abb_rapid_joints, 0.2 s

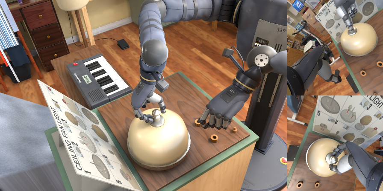R joints 104 25 -97 71 90 -92 81, 619 -135 175, -33 24 -91, 74 -53 -41, 33, tips 15 21 124, 24 69 126, 6 69 125, -10 43 56, -22 42 51. L joints 105 32 -94 108 72 -70 61, 540 40 185, 0 0 -100, -94 34 0, 32, tips 16 -14 108, 16 -79 109, 6 -44 74, -10 -40 66, -21 -39 60. Torso joints 658. Camera 1018 266 778, -49 -55 -67, -68 73 -9
T_ROB_R: MoveAbsJ [104.2,25.0,-96.5,71.4,89.6,-91.7,80.6], vmax, fine, tool0;
T_ROB_R: g_MoveTo 33.0;
T_ROB_R: Set_thumb [14.6,20.9,124.3];
T_ROB_R: Set_index [24.0,68.8,125.8];
T_ROB_R: Set_middle [5.8,69.0,125.0];
T_ROB_R: Set_ring [-9.8,43.1,55.9];
T_ROB_R: Set_little [-21.8,41.8,50.8];
T_ROB_L: MoveAbsJ [105.4,32.3,-93.8,108.1,71.9,-70.2,61.3], vmax, fine, tool0;
T_ROB_L: g_MoveTo 32.3;
T_ROB_L: Set_thumb [15.5,-14.3,107.7];
T_ROB_L: Set_index [15.8,-79.4,108.7];
T_ROB_L: Set_middle [6.5,-43.6,74.0];
T_ROB_L: Set_ring [-9.7,-40.0,65.8];
T_ROB_L: Set_little [-21.3,-38.8,59.8];
Set_torso [658.0];

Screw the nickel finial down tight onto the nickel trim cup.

T_ROB_R: MoveAbsJ [103.2,25.5,-94.6,70.3,90.7,-87.1,51.8], vmax, fine, tool0;
T_ROB_R: g_MoveTo 32.3;
T_ROB_R: Set_thumb [14.6,22.5,124.8];
T_ROB_R: Set_index [23.9,70.3,125.9];
T_ROB_R: Set_middle [5.8,69.7,125.0];
T_ROB_R: Set_ring [-9.8,41.1,61.9];
T_ROB_R: Set_little [-20.8,39.9,55.8];
T_ROB_L: MoveAbsJ [105.5,32.3,-93.8,108.0,72.0,-70.3,61.2], vmax, fine, tool0;
T_ROB_L: g_MoveTo 32.5;
T_ROB_L: Set_thumb [15.5,-14.1,107.7];
T_ROB_L: Set_index [15.8,-79.5,108.7];
T_ROB_L: Set_middle [6.5,-43.9,73.8];
T_ROB_L: Set_ring [-9.8,-40.0,65.8];
T_ROB_L: Set_little [-20.7,-38.6,59.3];
Set_torso [656.6];
